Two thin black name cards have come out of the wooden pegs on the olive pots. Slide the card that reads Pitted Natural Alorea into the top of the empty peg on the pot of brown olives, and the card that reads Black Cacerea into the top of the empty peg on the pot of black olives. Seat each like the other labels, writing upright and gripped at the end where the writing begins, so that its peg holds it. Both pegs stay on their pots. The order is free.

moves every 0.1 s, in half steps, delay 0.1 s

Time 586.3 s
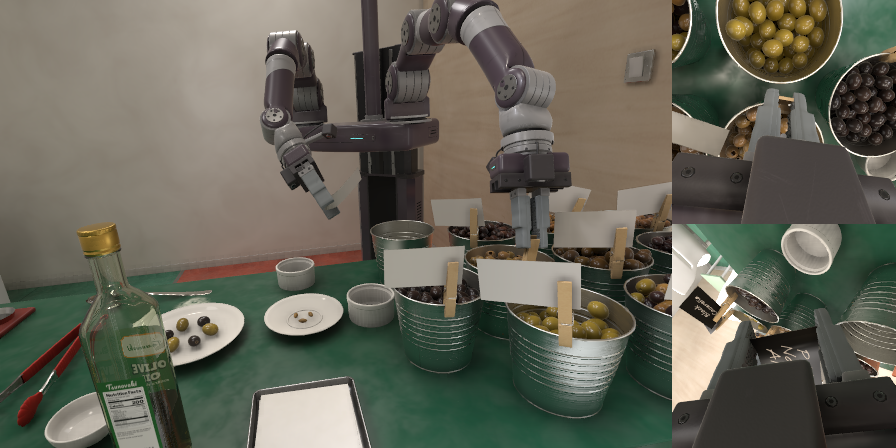C517 R494544422545568443515557580055e472460508 L568551373493592461401496510012e563459453

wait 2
L499504504
L499506504
L499506504500500500500
hold
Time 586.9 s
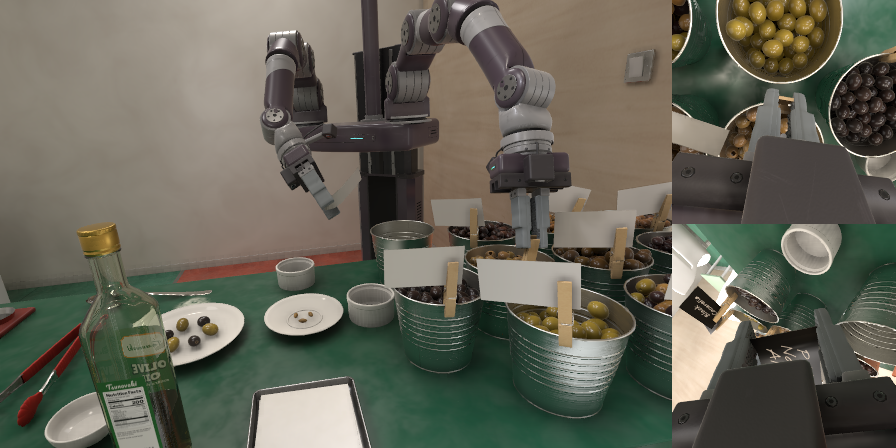C517 R494544422545568443515557580055e472460508 L568551373493592461401497510012e563459453

hold
hold
hold
L500508506
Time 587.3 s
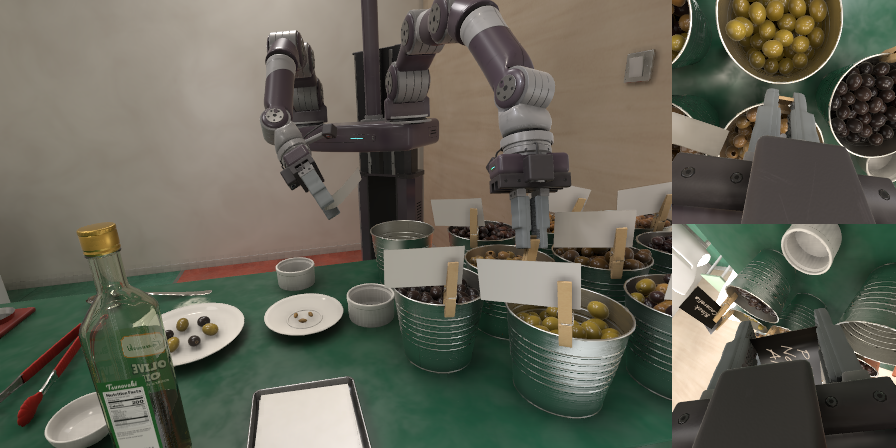C517 R494544422545568443515557580055e472460508 L568551373493592461401497510012e563459453

hold
L500510506
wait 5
L499512507
L499514507
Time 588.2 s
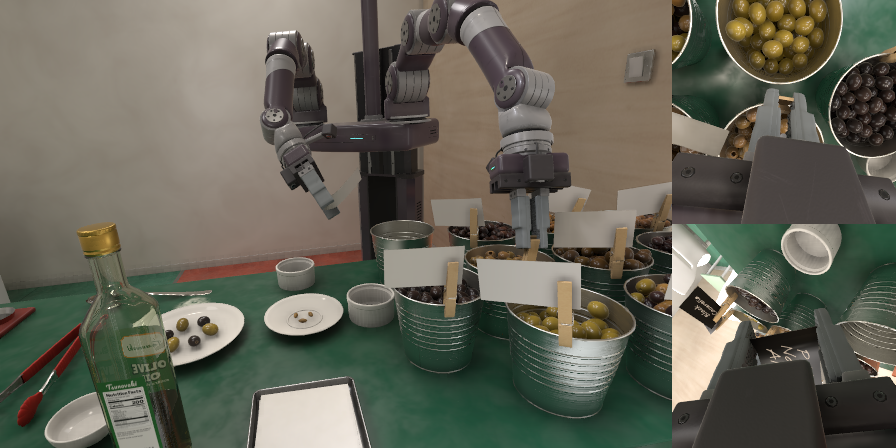C517 R494544422545568443515557580055e472460508 L568551373493592460401497510012e563459453

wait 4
L500508506
L500506506
L500504506
hold
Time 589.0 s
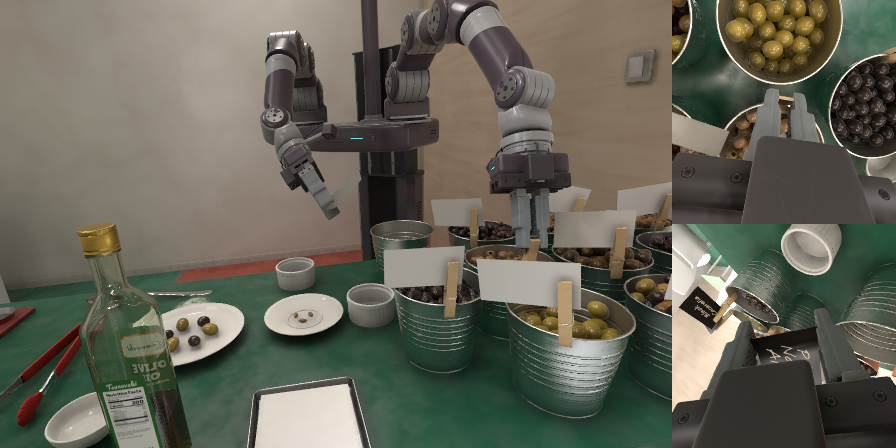C517 R494544422545568443515557580055e472460508 L568551373493591460401497510012e563459453

hold
hold
hold
L499502504
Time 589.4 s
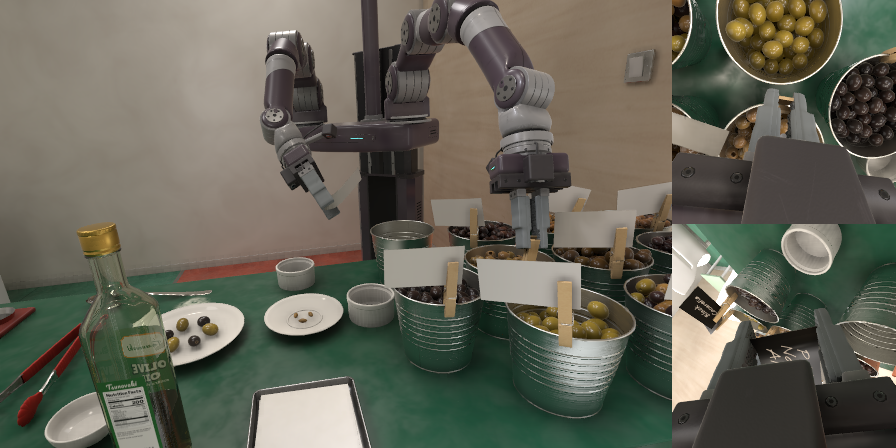C517 R494544422545568443515557580055e472460508 L568551373493591460401497510012e563459453

hold
L499500504
hold
hold
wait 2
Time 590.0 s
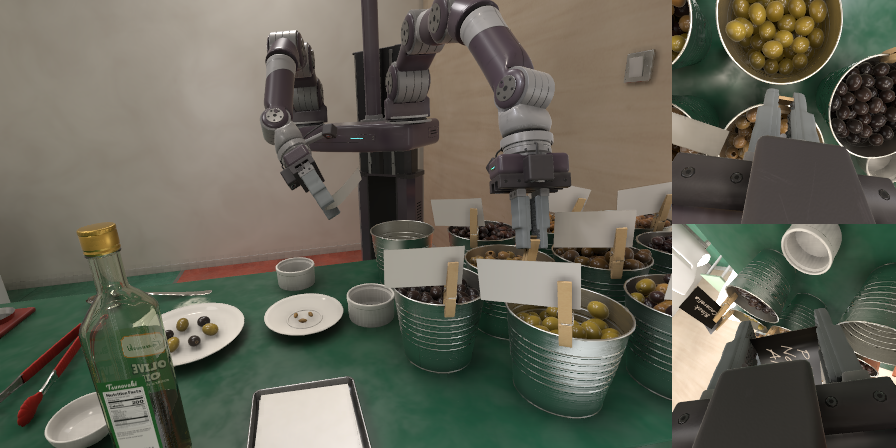C517 R494544422545568443515557580055e472460508 L568551373493592460401497510012e563459453

hold
hold
L499498504
hold
hold
hold
hold
hold
hold
L499496504
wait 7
L500494503
hold
hold
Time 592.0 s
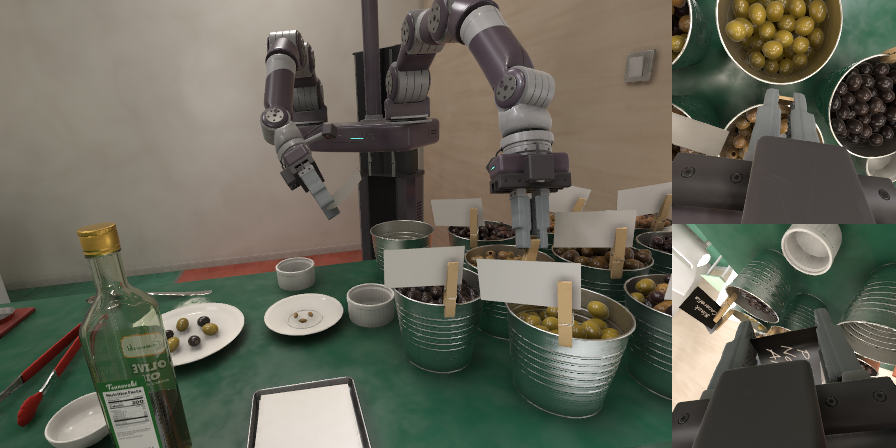C517 R494544422545568443515557580055e472460508 L568551373493592461401497510012e563459453

hold
L499498504
hold
hold
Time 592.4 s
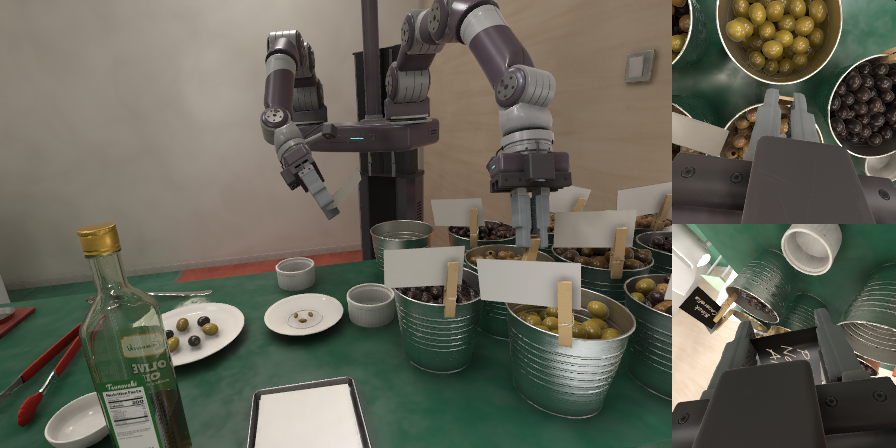C517 R494544422545568443515557580055e472460508 L568551373493592461401497510012e563459453

L500494503
L500492503
L500492503
L500492503
hold
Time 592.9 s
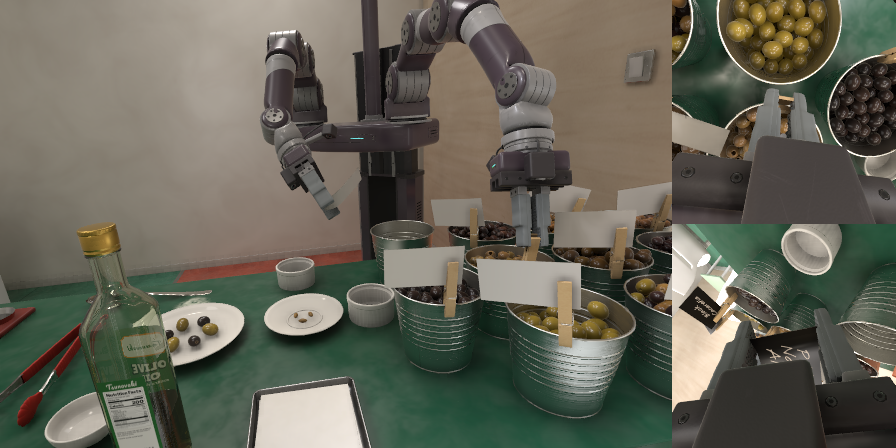C517 R494544422545568443515557580055e472460508 L568550373493592461401496510012e563459453

hold
L499498504
L499500504
L499502504
L500502506
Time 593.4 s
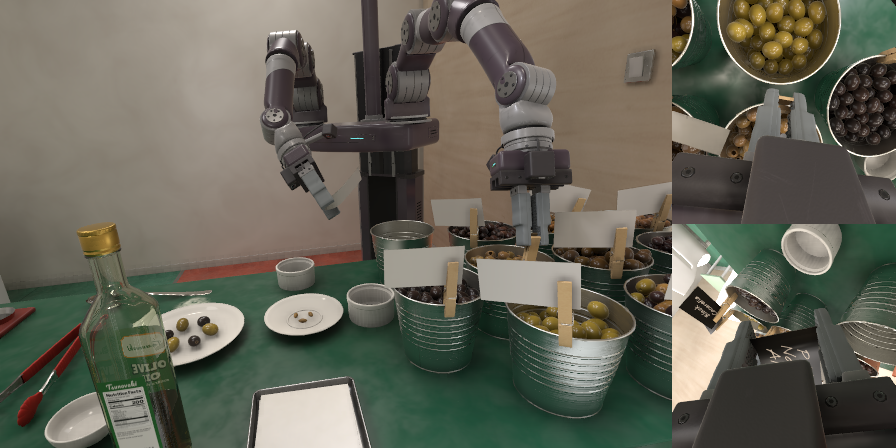C517 R494544422545568443515557580055e472460508 L568550373493592461401496510012e563458453

L500500506
L499500504
L499500504
hold
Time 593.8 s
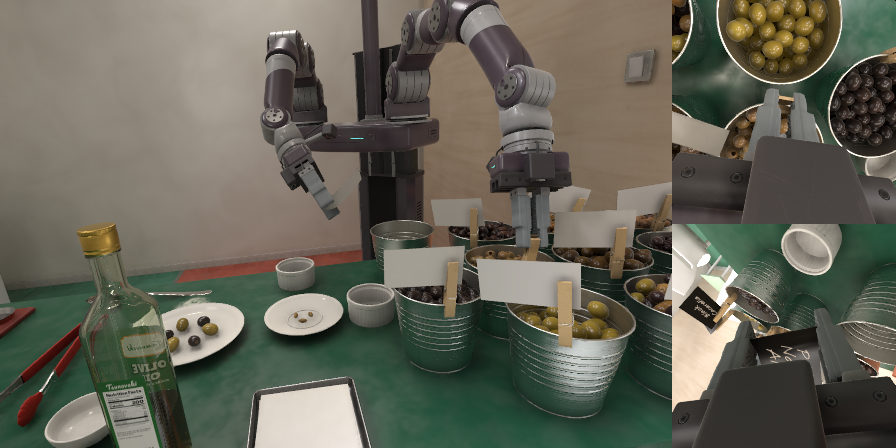C517 R494544422545568443515557580055e472460508 L568551373493592461401496510012e563459453

hold
hold
hold
hold
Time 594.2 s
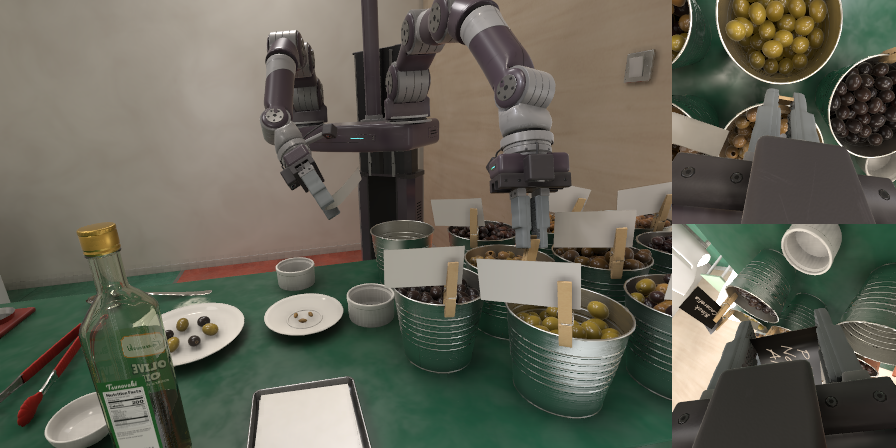C517 R494544422545568443515557580055e472460508 L568551373493592461401497510012e563459453

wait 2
L500498503500500500512
hold
L500496503
hold
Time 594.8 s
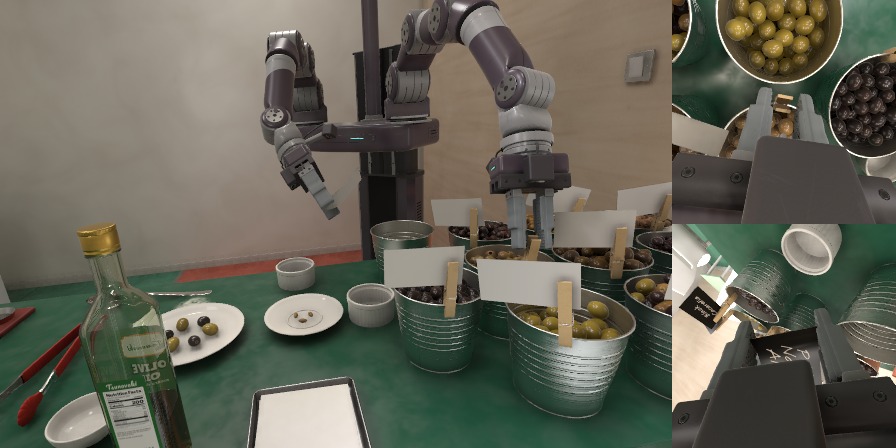C517 R494544422545568443515557580055e472460508 L568551373493592461401497510024e563459453

hold
hold
hold
hold
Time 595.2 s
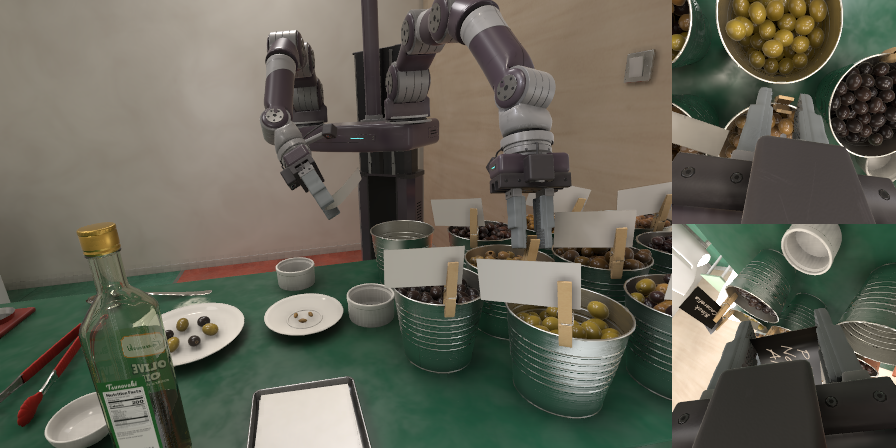C517 R494544422545568443515557580055e472460508 L568551373493592461401497510024e563459453

L500478500
L500462497
L500462500507500498500
L500474506515502498500
L501488508521502497500
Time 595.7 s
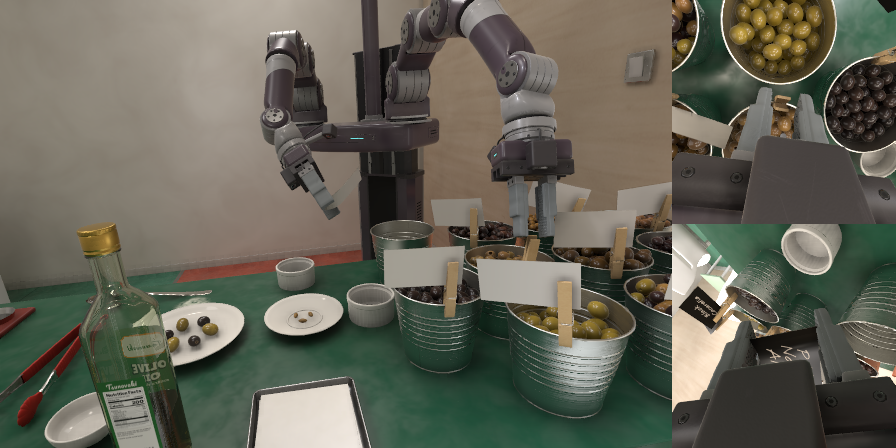C517 R494544422545568443515557580055e472460508 L568545373493592462401497510024e562456454

L502496510522502496500
L502500510518500497500
L499502510513500498500
hold
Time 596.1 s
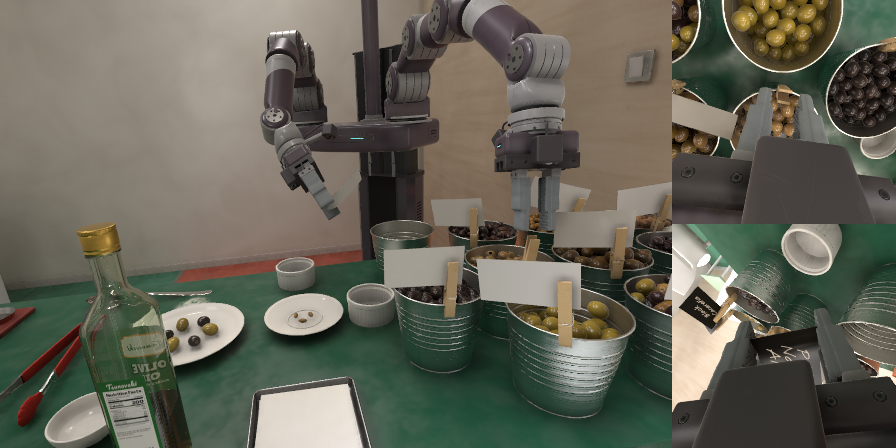C517 R494544422545568443515557581055e472460508 L568544374495597477401497510024e562460450

L499498504
hold
L500498503500500500482
hold
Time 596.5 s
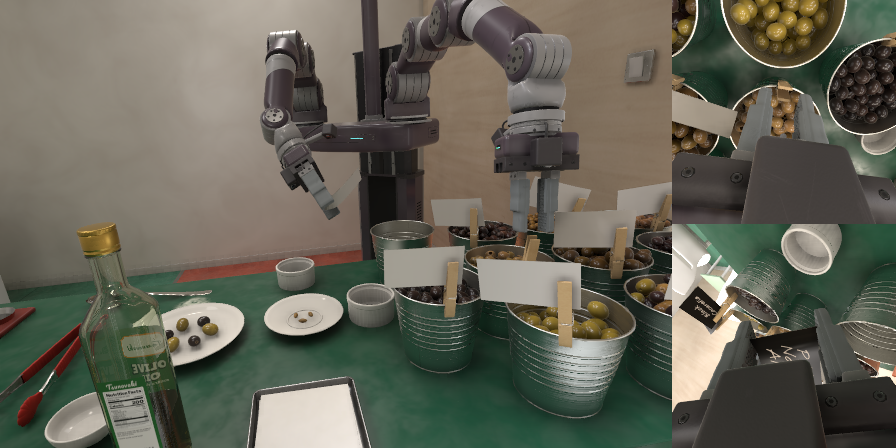C517 R494544422545568443515557580055e472460508 L568545375495598480401498510024e562461450

hold
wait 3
L499500504
L499504504
L499504504
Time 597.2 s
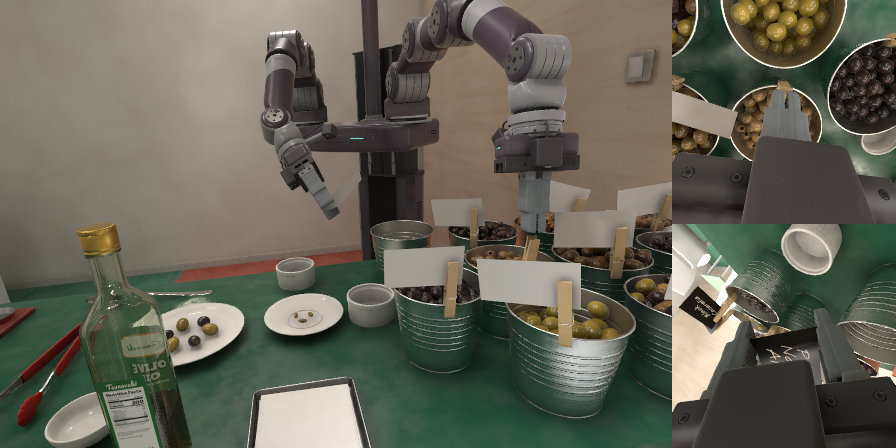C517 R494544422545568443515557580055e472460508 L568545375495598480401498510001e562461450

L499504504
hold
L499500504
hold
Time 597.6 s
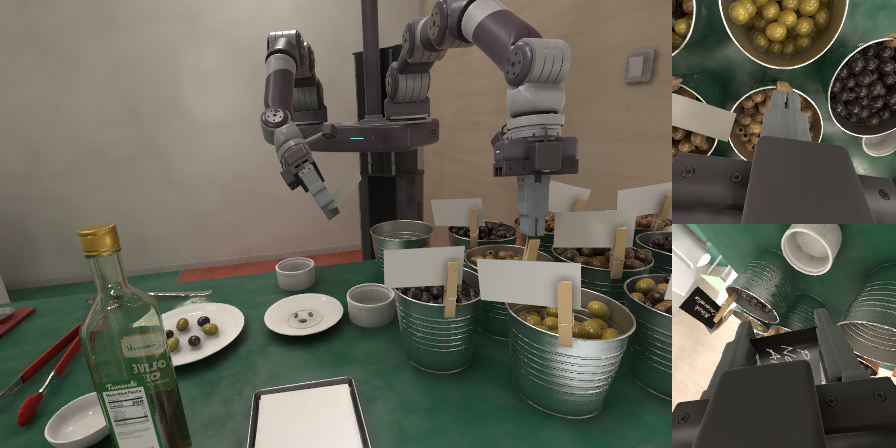C517 R494544422545568443515557580055e472460508 L568546375495598480401498510002e562462450

hold
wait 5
L502504504
L500506506
L500508506
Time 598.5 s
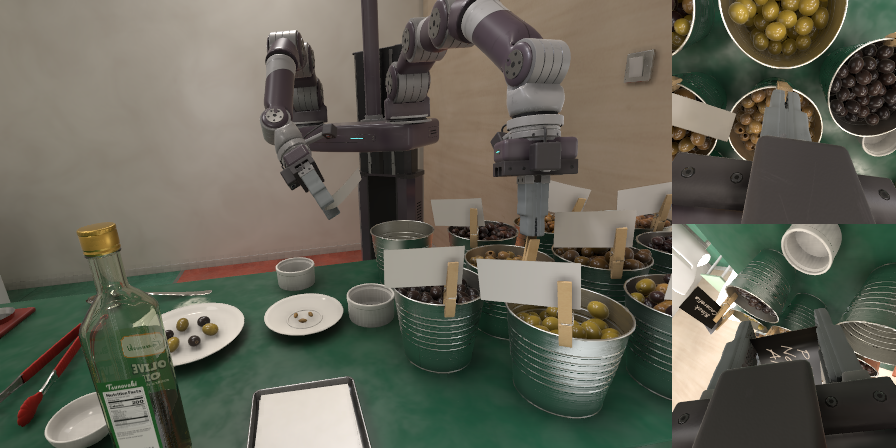C517 R494544422545568443515557580055e472460508 L568546375495598479401498510002e562462450

hold
L499508504
hold
hold
hold
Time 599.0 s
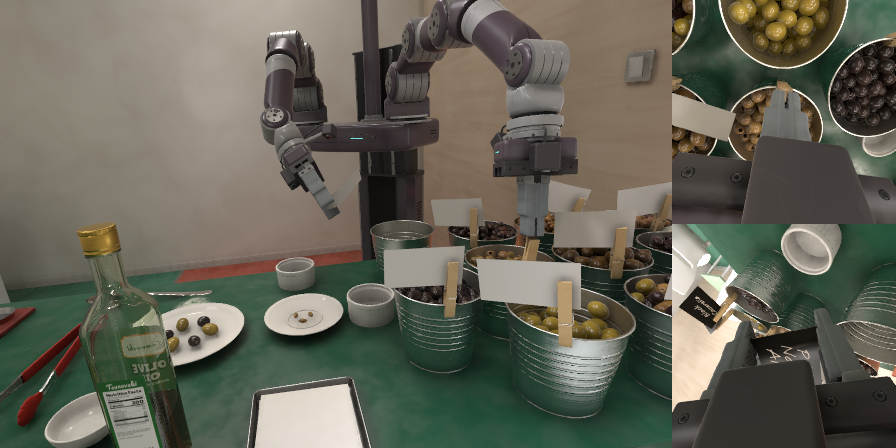C517 R494544422545568443515557580055e472460508 L568546375495598479401498510002e562462450

hold
L500464497
L501424490
L501432490
L500472503
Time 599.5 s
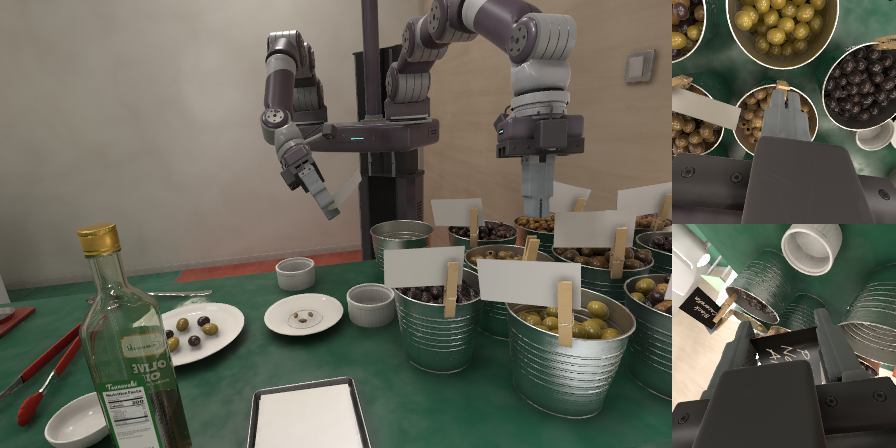C517 R494544422545568443515557581055e472460508 L568537373495598480401497510001e562459450

hold
hold
hold
hold
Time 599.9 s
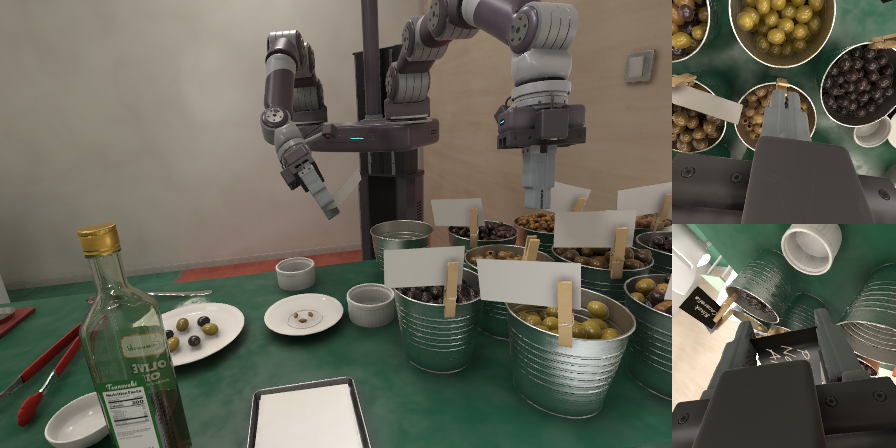C517 R494544422545568443515557580055e472460508 L568536373495598480401498510001e562458450

L494478516
L486458531497504500500
L473440548490514494500
L462436565481522486500
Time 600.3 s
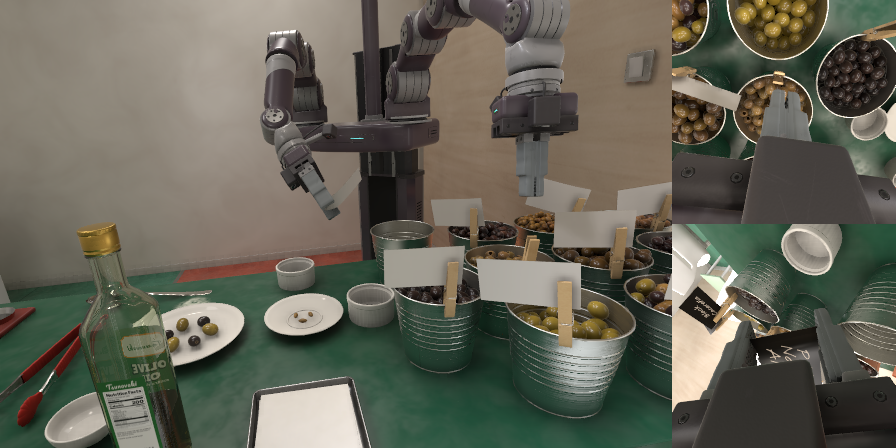C517 R494544422545568443515557581055e472460508 L567531377495597478401498513001e561452453

L448448577475532480500
L438464586473538482500
L432474587472538486500
L429476587471536491540
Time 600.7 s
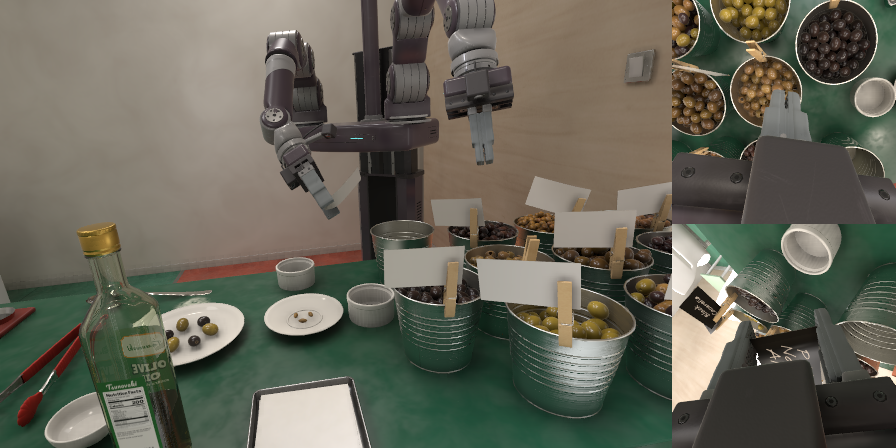C517 R494544422546568443515557581055e472460508 L555521393501592460407516534001e554431471

L429478587470536492540e479452585
L429480587470536492540
L430486580474538490529
L435494568477544490500
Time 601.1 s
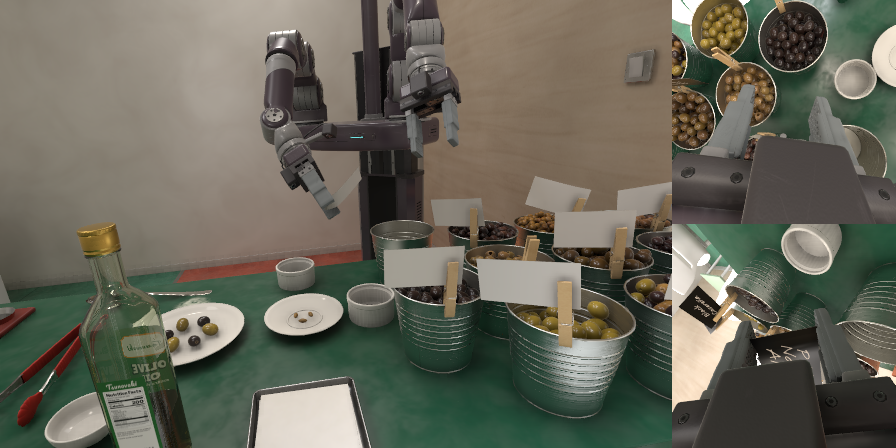C517 R494544422545568443515557581055e472460508 L540517410494580441421532552067e549420490

L445498550481552486500
L458502535486558482500
L468504528489560482500
L469504526492560485500
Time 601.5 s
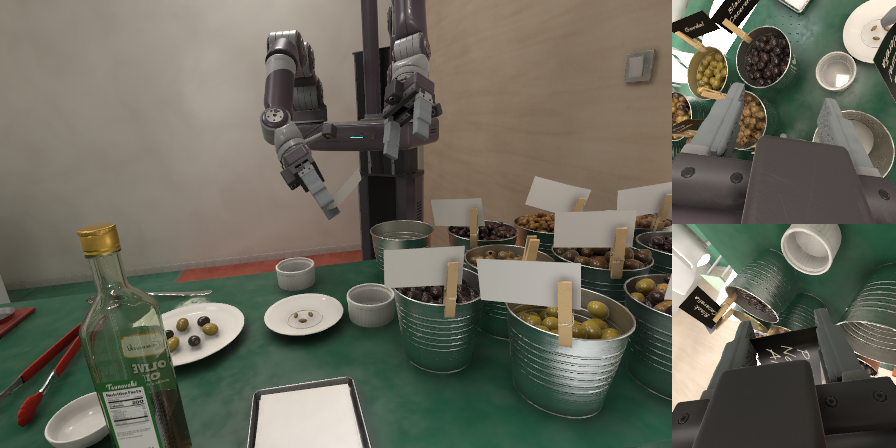C517 R494544422545568443515557581055e472460508 L530517420479574436450548572070e548418497

L471504527493560486500
L471504530494562489500
L467506535494562492500
L463508539497558495500
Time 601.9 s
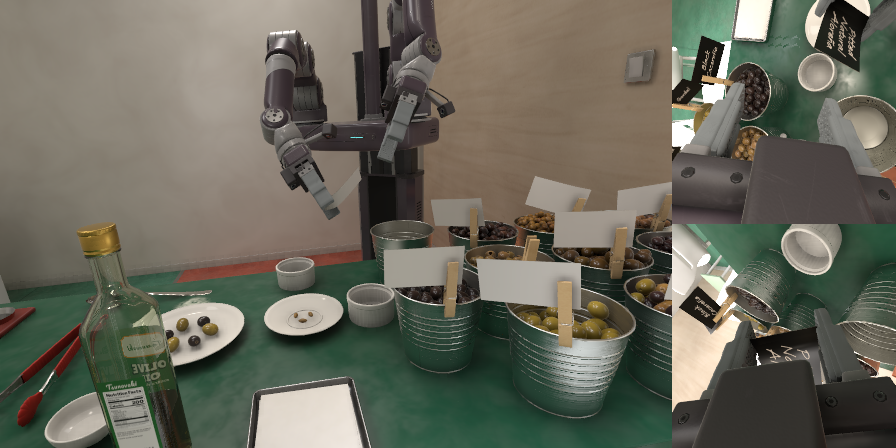C517 R494544422545568443515557580055e472460508 L524518425459574446491555583070e550416493

L456514541498542499500
L451522537500528500500
L459526520500516500500
L473524500500508500500
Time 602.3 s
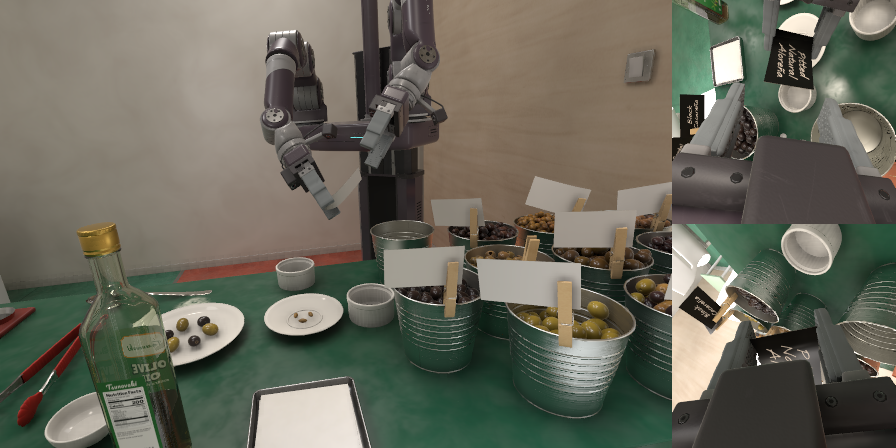C517 R494544422545568443515557580055e472460508 L515522432447574459516556581070e549418489

L486514495
hold
L500496503499500502500
L502496504
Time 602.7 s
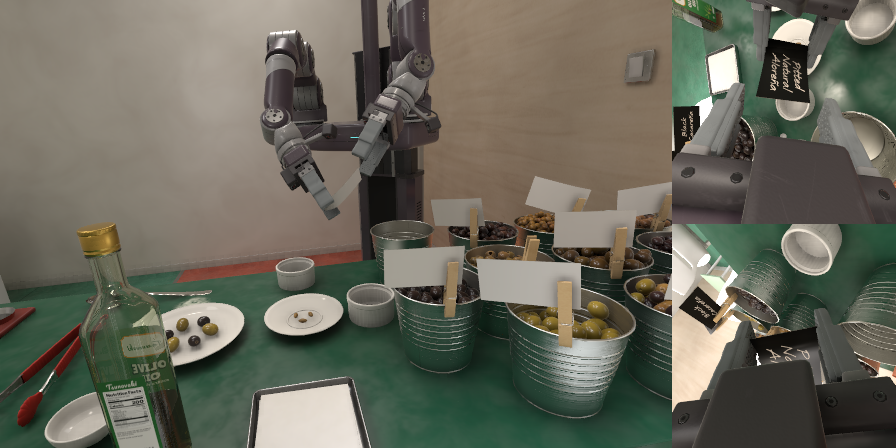C517 R494544422545568443515557581055e472460508 L512525431446574460517556581070e547421486

hold
L499500502e501508508
L493508496e497516500
L488518492500500503500e493520481
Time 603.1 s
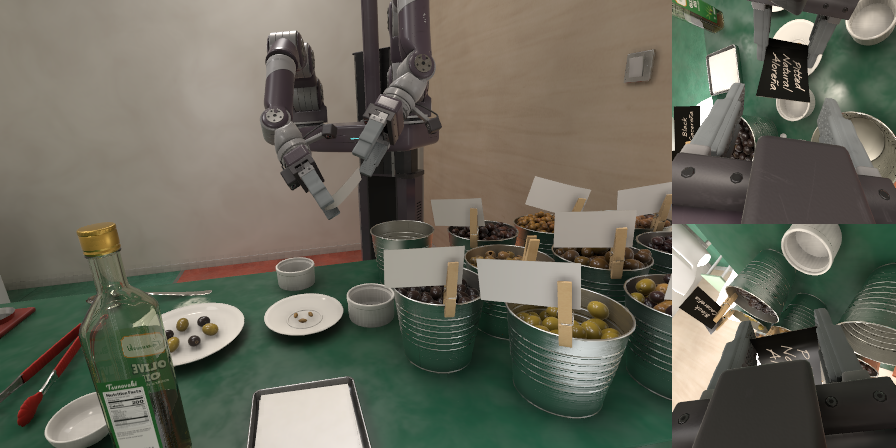C517 R494544422545568443515557581055e472460508 L512526431446574460517556581070e547421486

L485522490
L485522490
L485520492
L484518494
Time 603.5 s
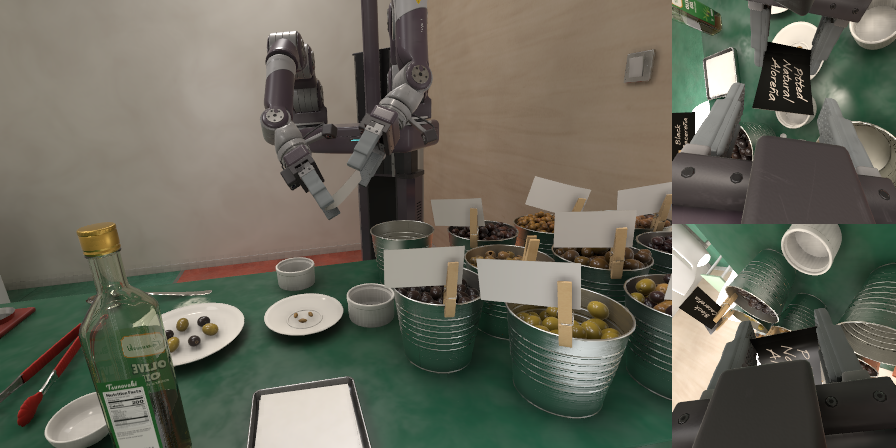C517 R494544422545568443515557581055e472460508 L509531428445573460516556581070e546425482

L485516492
L487514494
hold
hold
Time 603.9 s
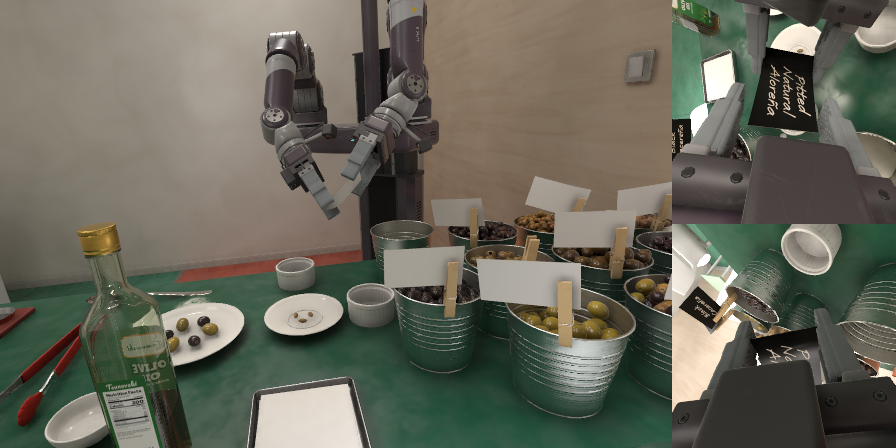C517 R494544422545568443515557580055e472460508 L506535426445573460516556581070e543429479

L500498503
L500498503502500501497
L500498503502500501496
hold
hold
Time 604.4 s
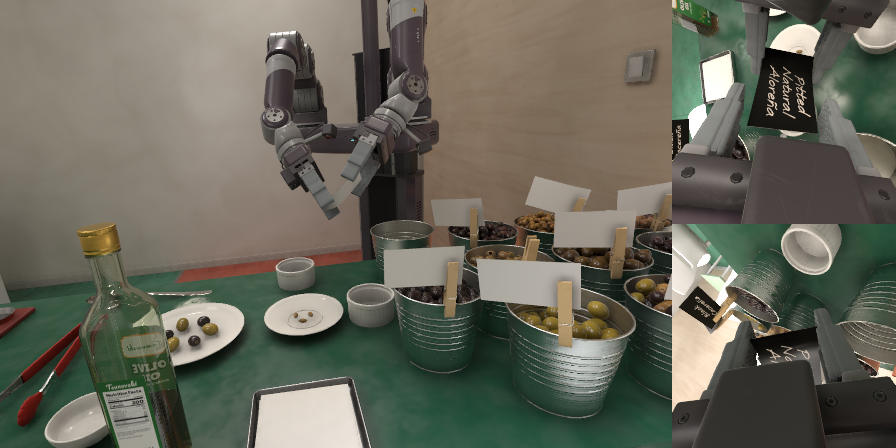C517 R494544422545568443515557580055e472460508 L506535426445573461516556581070e543429478

L500498503498500499497
hold
L497496503500500500497
hold
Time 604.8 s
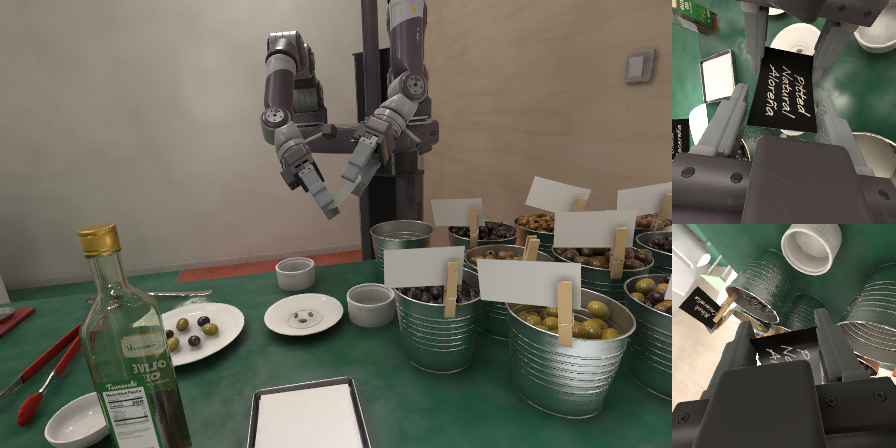C517 R494544422545568443515557580055e472460508 L506535426445573460516556581063e543429478

L500498503500500500497
hold
L500498503500500500497
hold
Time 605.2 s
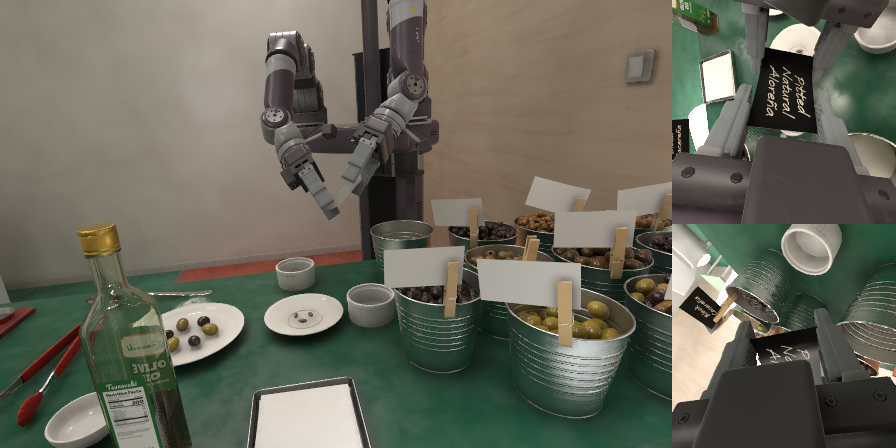C517 R494544422545568443515557580055e472460508 L506535426445573460516556581057e543429478

hold
hold
R500498503500500500517
hold
hold
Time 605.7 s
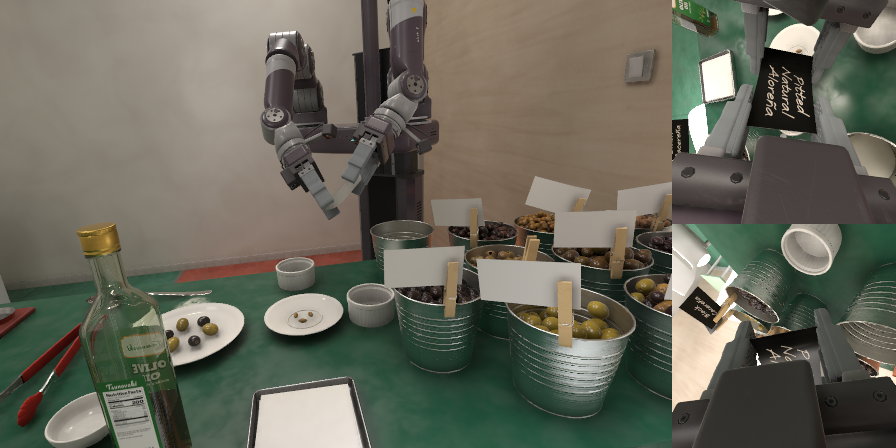C517 R494544422545568443515557581069e472460508 L506535426445574461516556581056e543429478

hold
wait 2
R495490509
R486478519
R479468530
